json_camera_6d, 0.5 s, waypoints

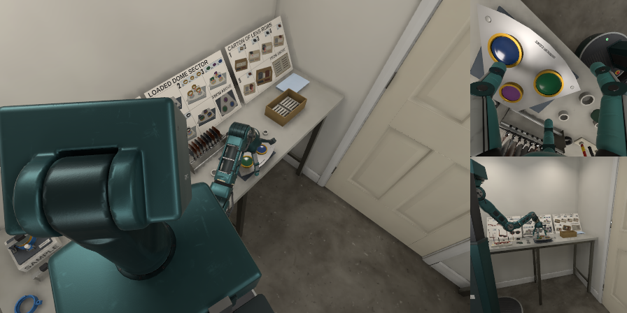R 50 5 1086, -2 57 82, -55 68 -49, 148, tips 0 -84 153, 72 41 153, -73 42 153. Base. Camera 965, 2 -57 -82
{"arm": {"position": [0.050, 0.005, 1.086], "rotation": [0.835, 0.462, -0.300, -0.550, 0.679, -0.485], "gripper": 0.148, "thumb": [0.000, -0.084, 0.153], "index": [0.072, 0.041, 0.153], "middle": [-0.073, 0.042, 0.153]}, "base": [0.000, 0.000, 0.000]}

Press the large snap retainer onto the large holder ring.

{"arm": {"position": [0.050, -0.004, 1.073], "rotation": [0.835, 0.462, -0.300, -0.550, 0.679, -0.485], "gripper": 0.131, "thumb": [0.000, -0.072, 0.152], "index": [0.063, 0.036, 0.153], "middle": [-0.063, 0.036, 0.153]}, "base": [0.000, 0.000, 0.000]}
